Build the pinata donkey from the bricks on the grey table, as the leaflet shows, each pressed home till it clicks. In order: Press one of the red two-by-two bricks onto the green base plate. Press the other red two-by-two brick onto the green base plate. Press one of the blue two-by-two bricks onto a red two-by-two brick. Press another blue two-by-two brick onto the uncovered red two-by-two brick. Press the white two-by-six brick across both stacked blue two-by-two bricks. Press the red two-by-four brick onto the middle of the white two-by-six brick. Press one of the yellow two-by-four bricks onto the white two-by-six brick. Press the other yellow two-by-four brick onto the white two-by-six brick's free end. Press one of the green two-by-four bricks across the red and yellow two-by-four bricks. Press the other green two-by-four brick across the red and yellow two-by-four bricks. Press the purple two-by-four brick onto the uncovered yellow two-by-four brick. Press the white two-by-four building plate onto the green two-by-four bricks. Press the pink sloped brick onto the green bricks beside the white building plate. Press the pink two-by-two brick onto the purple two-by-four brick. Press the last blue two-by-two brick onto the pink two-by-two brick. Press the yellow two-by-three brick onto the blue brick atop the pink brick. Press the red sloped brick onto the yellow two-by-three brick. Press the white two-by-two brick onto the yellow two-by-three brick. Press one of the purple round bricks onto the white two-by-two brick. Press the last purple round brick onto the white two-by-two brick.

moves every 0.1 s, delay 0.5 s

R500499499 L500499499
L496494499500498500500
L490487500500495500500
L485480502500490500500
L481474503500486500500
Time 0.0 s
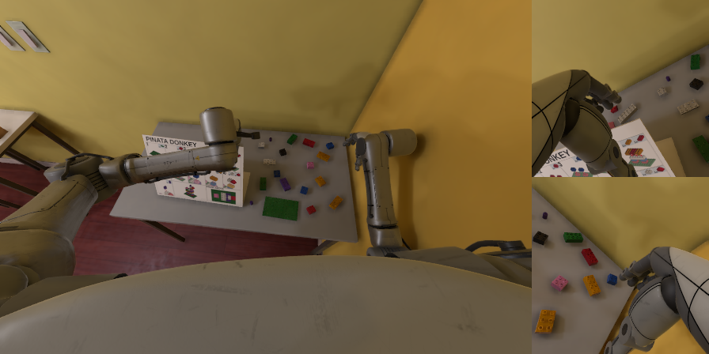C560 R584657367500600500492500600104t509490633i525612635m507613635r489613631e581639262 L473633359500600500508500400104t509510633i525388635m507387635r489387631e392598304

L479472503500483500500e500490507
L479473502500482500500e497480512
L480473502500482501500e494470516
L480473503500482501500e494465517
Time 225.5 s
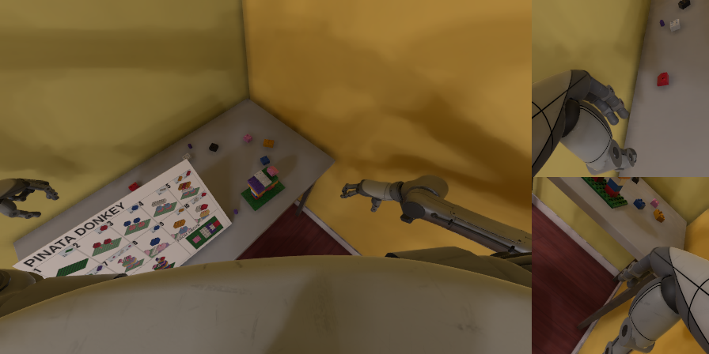C560 R588673323500600500419500559103t509491633i525611635m507611635r489543571e648584241 L327638305500600500480500402042t514479634i526421635m507420635r489456571e347522231

R461483533500501500500t502511500i500492500m500489500
R460485533t502511500i500490500m500489500
R459486533t502511500i500489500m500489500
R457488533t501509500i500489500m500495500
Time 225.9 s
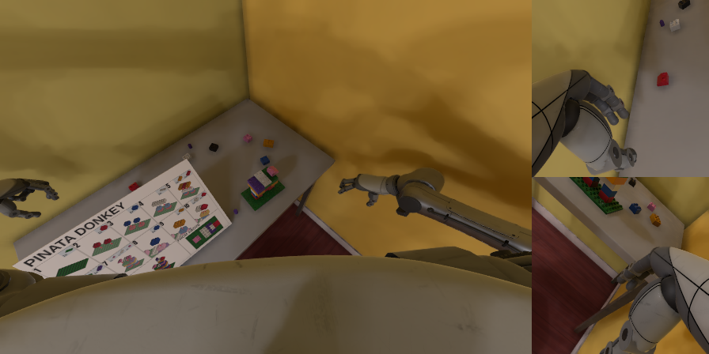C560 R583668328500600500419500559089t510498634i525604636m507601635r489543571e646587245 L327638305500600500480500402042t514479634i526421635m507420635r489456571e347522232

R457490533501501501500t500503500i500490500m500496500
R457491533t500502500i500495500
R457492533t499500500i500499500
R457493533t500506499i500498499m500496499r500500498
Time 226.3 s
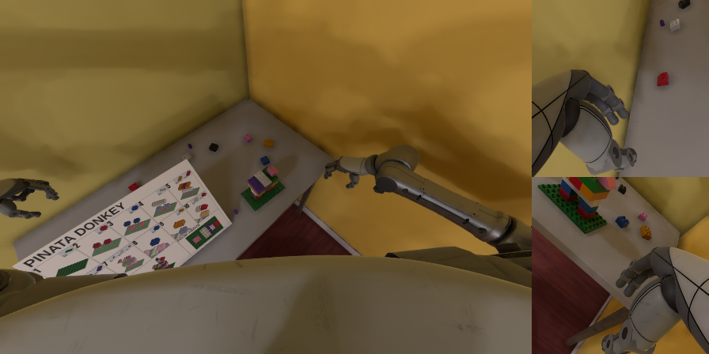C560 R566661342500600499420501559064t512512634i525594636m507588635r489543571e639598260 L327638305500600500480500402042t514479634i526421635m507420635r489456571e347522231

R458494533501501500500t500501500i500499500m500499500r500500501e459514538
R457495532t500502500i500498500m500499500r500500501
R457496532t500499501m500502501
R456496532501501500500m500501500
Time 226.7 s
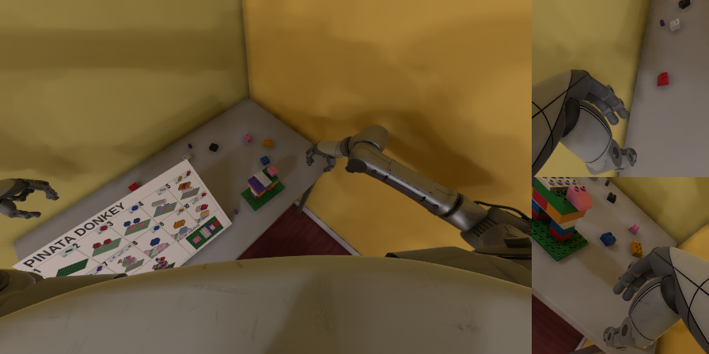C560 R548657356500600500420500560047t513519634i525582636m507582635r489543571e626608277 L327638305500600500480500402042t514479634i526421635m507420635r489456571e347522231

R457497532
R457499532i500501500
R457500532501501501500
R457502532
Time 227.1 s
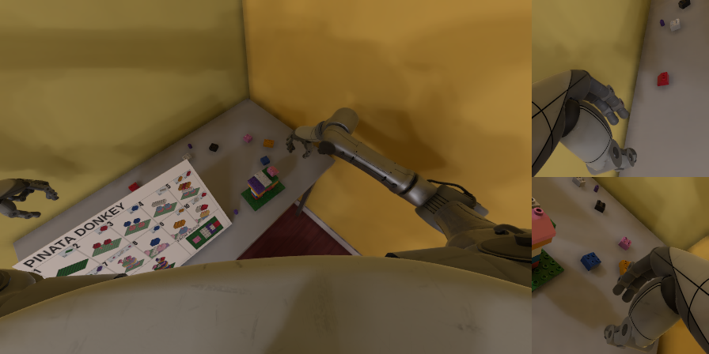C560 R529655371500600499421501561043t514521634i525581635m507580635r489543571e610613294 L327638305500600500480500402042t514479634i526421635m507420635r489456571e347522231

R457503532
R458506530
R461508528
R471511522
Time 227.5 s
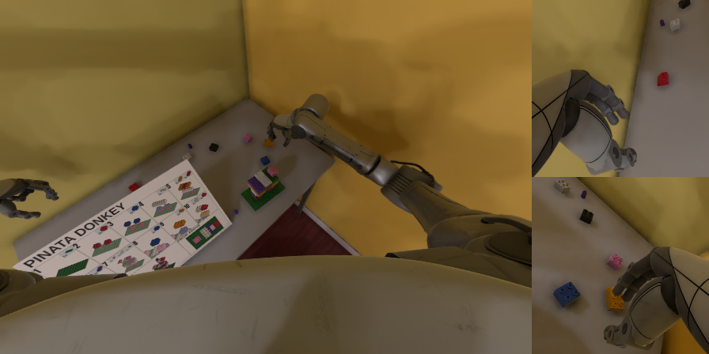C560 R510654385501600499421501561043t514521634i525580635m507580635r489543572e591613308 L328638305500600500480500402042t514479634i526421635m507420635r489456571e347521231

R482512514
R493508506
R500502501501501500500
hold
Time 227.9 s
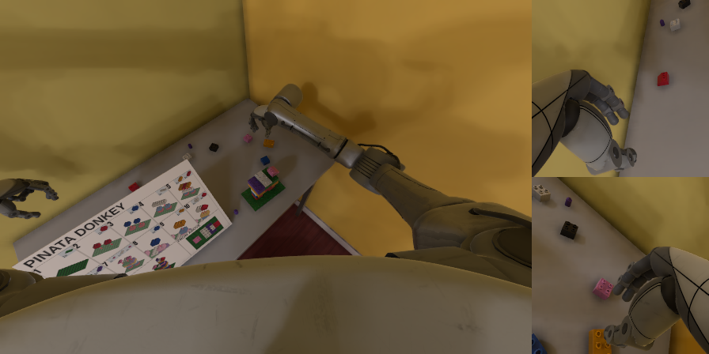C560 R491656398500600499421501562044t514521634i525581635m507580635r489543572e570608319 L328638304500600500480500402042t514479634i526421635m507420635r489456571e347521230

hold
L501499499
hold
hold
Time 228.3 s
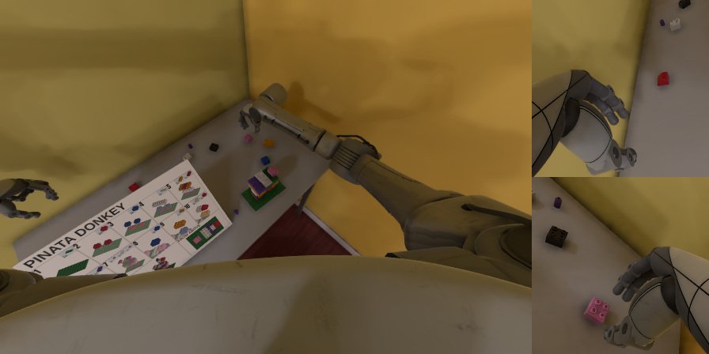C560 R481660405500600499421501562044t514521634i525581635m507580635r489543572e558605323 L328638304500600500480500402042t514479634i526421635m507420635r489456571e348521230

hold
hold
R497502499
R493506499
R491511499
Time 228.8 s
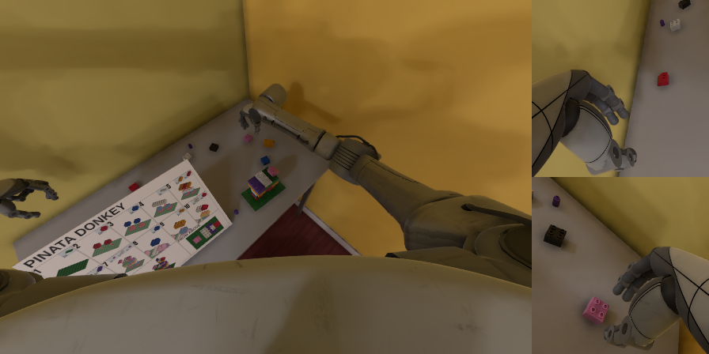C560 R481660405500600500422500562044t514521634i525581635m507580635r489543572e558605323 L328638304500600500480500402042t514479634i526421635m507420635r489456571e348521230

R492514498
R496517498
R498518498
R500515499
R501510499
R501505499
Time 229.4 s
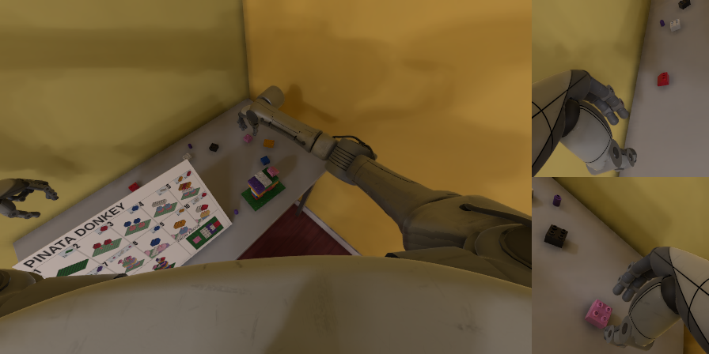C560 R479663405500600500422500562044t514521634i525581635m507580635r489543572e554605323 L328638304500600500480500402042t514479634i526421635m507420635r489456571e348521230

hold
hold
hold
hold
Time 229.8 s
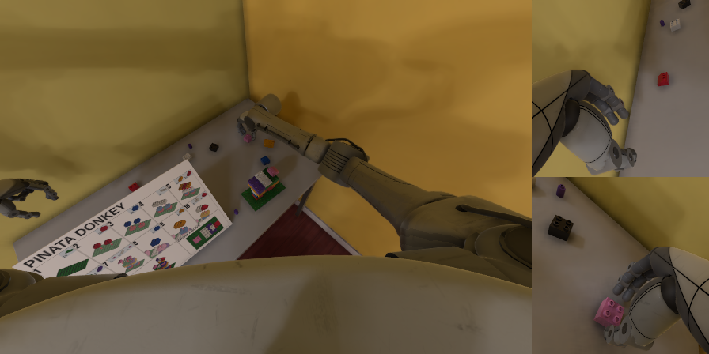C560 R477670405500600500422501562044t514521634i525581635m507580635r489543572e550606322 L328638304500600500480500402042t514479634i526421635m507420635r489456571e348521230

R500500499t500503500i500498500m500499500
R500501498t501506500i500495500m500495500
Rt501509500i500492500m500492500
Rt501505500i500490500m500490500
Rt501505500i500495500m500495500
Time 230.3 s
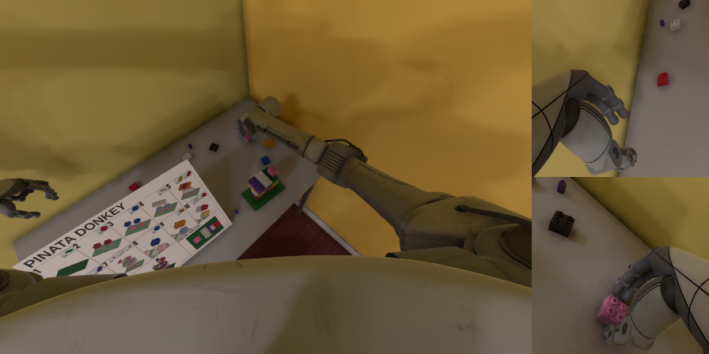C560 R477672405500600500422500562044t514521634i525581635m507580635r489543572e550606322 L328638304500600500480500402042t514479634i526421635m507420635r489456571e348521230

Rt500502500i500500499m500500499
Rt502517495i499495498m500495497r500500498
Rt503531489i498487496m499488495r500500497
R501497499t505539483i498481494m499482493r500500497
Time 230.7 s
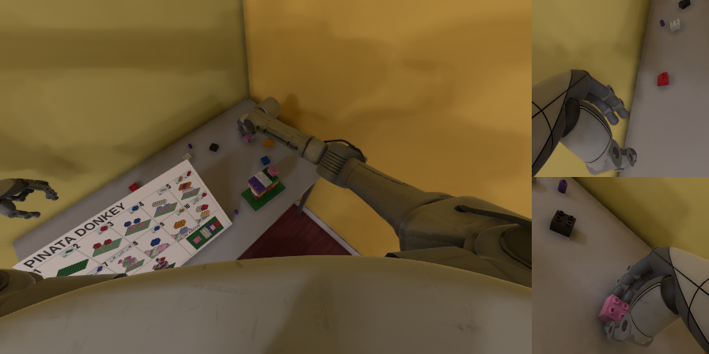C560 R477673405500600500422500562031t515528634i525575635m507575635r489543572e549607321 L328638304500600500480500402042t514479634i526421635m507420635r489456571e348521230

R501488499t504536485i498480494r500500497
R501478498t504536485m499481493r500500497
R502466495500501501500t504535485r500500497
R503457489500502501500t504536484m499481492r500500497
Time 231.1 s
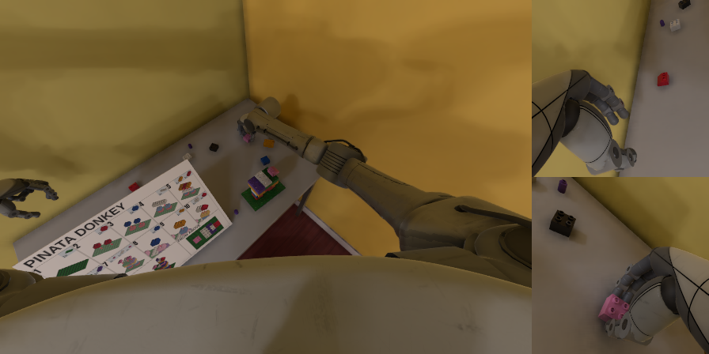C560 R477673405500600500422500562027t515530634i525573635m507573635r489543571e549607321 L328638304500600500480500402042t514479634i526421635m507420635r489456571e348521230

R505455479500503500500t504536484r500501497
R506459468500503500500t504536484r500501497
R507465460499503500500t504536484r500501497
R508471455499503500500t504536484
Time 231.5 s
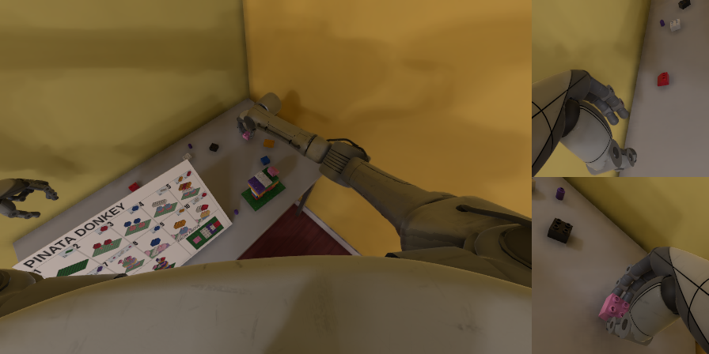C560 R477667405500600500422500563026t515531634i526573635m506573635r489543567e551606322 L328638304500600500480500402042t514479634i526421635m507420635r489456571e348521230

R509476452499504500500t503536484r500501498
R509480450499504500500t503536484e517513484
R509484449499504499500t503536484r500502499
R509487448499503499500t503536484
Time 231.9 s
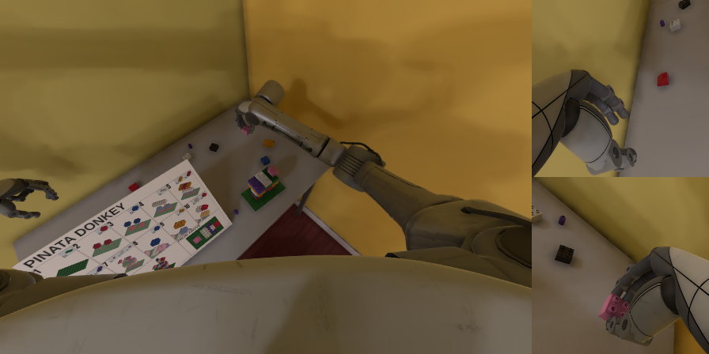C560 R479649395500600501425499566025t515531634i526573635m506573635r489544563e561609320 L328638304500600500480500402042t514479634i526421635m507420635r489456571e348521230

R509490447498503500500t503536484
R509492446498504500500t503536484
R509495446499504499500t503536485
R509499446499503499500t503536485
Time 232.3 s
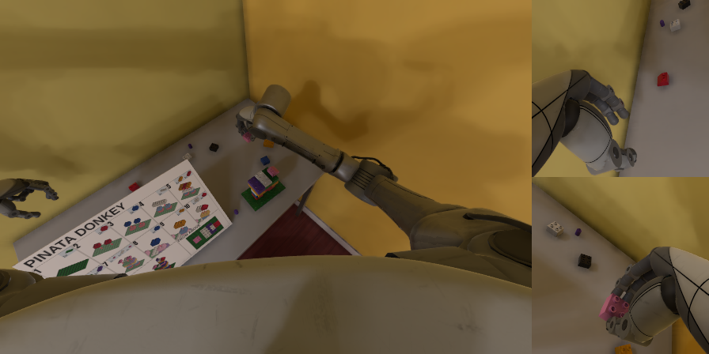C560 R482639375499600502429498570025t515531634i526573635m506573635r489545561e571616313 L328638305500600500480500402042t514479634i526421635m507420635r489456571e348521231

R509506449499503500500t503536485
R508513454t503536484
R505518468499501499500t503536484
R503519482499501499500t503536484
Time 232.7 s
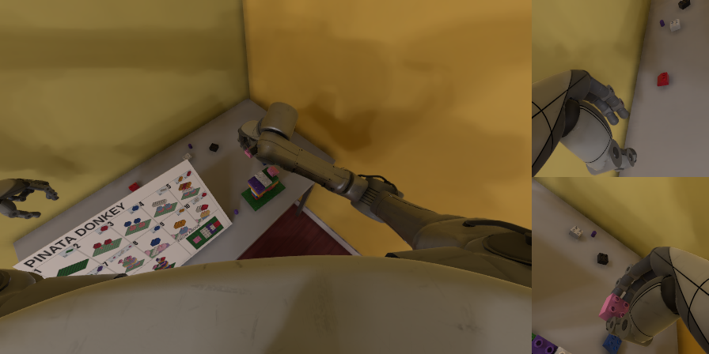C560 R486635353499600501433499574025t515531634i526573635m506573635r489547560e576622304 L328638305500600500480500402042t514479634i526421635m507420635r489456571e347521231

R502513493t503536485
Rt503536485
Rt503536485
Rt503536485
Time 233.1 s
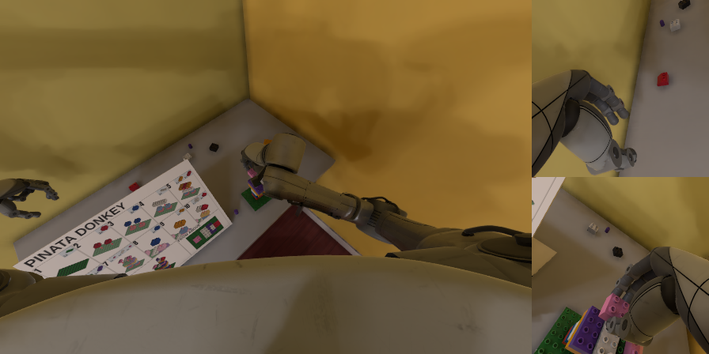C560 R489638333499600501436499577026t515531634i526573635m506573635r489547560e579630291 L328638305500600500480500402042t514479634i526421635m507420635r489456571e347521231

R501500499t503536485
R502505500t502536485
R503511500501499500500t502536485
R503510500t502536485
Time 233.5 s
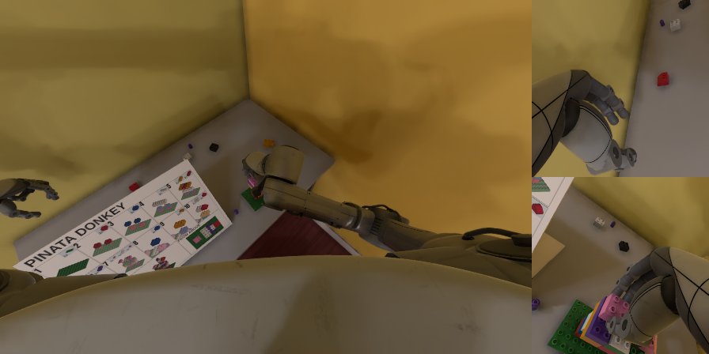C560 R490643331500600500436500577026t515531634i526573635m506573635r489547560e580632286 L328638305500600500480500402042t514479634i526421635m507420635r489456571e347522231

R502506499t502536485
R501503499t502536485
R501501499t502536485
Rt502536485
Rt502536485 L501499499
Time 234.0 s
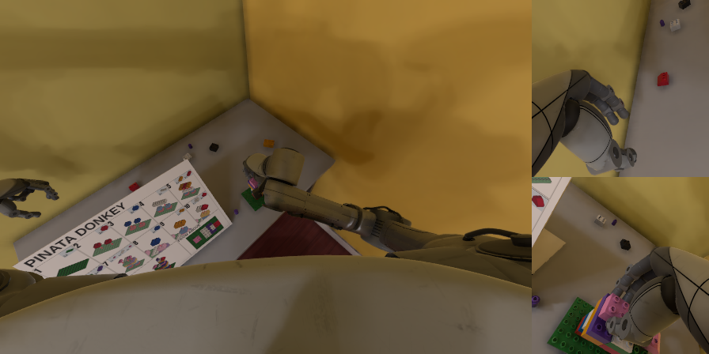C560 R490646331501600501436500576026t515531634i526573635m506573635r489547560e581632285 L328638305500600500480500402042t514479634i526421635m507420635r489456571e347522231

Rt502536485
R501503499t502536485
R502506499t502536485i497480493
R502507499t502536485
R502508500t502535485
R502509500t502536485
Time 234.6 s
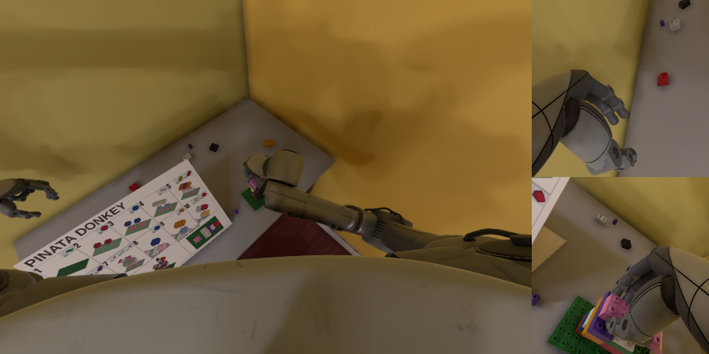C560 R490647331500600501435499576025t515531634i526573635m506573635r489547560e582633284 L328638305500600500480500402042t514479634i526421635m507420635r489456571e347522231

R502511500t504537484i498481494m500482493
R502512500t504537484
Rt504537484
Rt504537484
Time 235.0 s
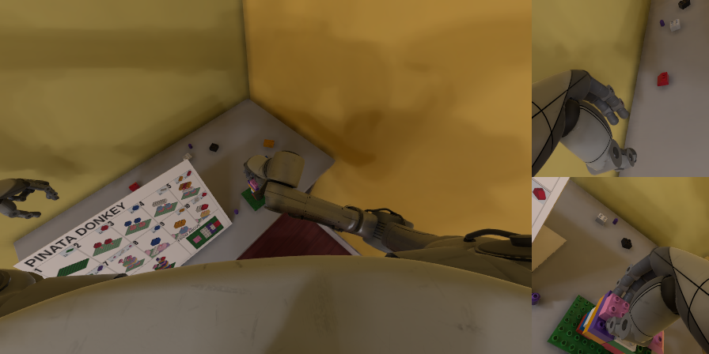C560 R490648332500600501435499576025t515531634i525572635m506572635r489547560e583633284 L328638305500600500480500402042t514479634i526421635m507420635r489456571e347522231

Rt504537484
R502511500t503529490i499486496m499487495
R502504499t501510498i500495499m500495499e502499502
R501497499t500499500i500501500m500500501
R501496499500499500500m500501500
